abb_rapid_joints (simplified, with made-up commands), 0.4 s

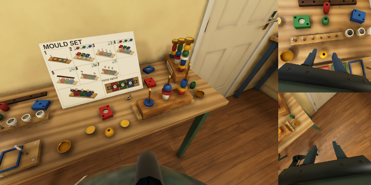R joints 118 83 -92 89 -89 101 6, 423 -521 301, 25 0 -97, 0 -100 0, 51. L joints 70 118 -97 103 -77 37 -18, 272 618 68, 45 4 -89, 9 -100 0, 51. Torso joints 420. Base. Camera 111 5 501, 71 4 -70, 5 -100 0
T_ROB_R: MoveAbsJ [117.5,83.0,-91.5,89.4,-88.7,101.4,6.4], v10, fine, tool0;
T_ROB_R: g_MoveTo 51.5;
T_ROB_L: MoveAbsJ [69.5,118.3,-97.2,102.8,-76.6,37.3,-18.2], v10, fine, tool0;
T_ROB_L: g_MoveTo 50.7;
Set_torso [419.5];
Set_base [0.0,0.0,0.0];

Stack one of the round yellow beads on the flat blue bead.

T_ROB_L: MoveAbsJ [69.2,118.0,-97.8,102.7,-77.0,36.4,-17.8], v10, fine, tool0;
Set_base [0.0,0.1,0.0];
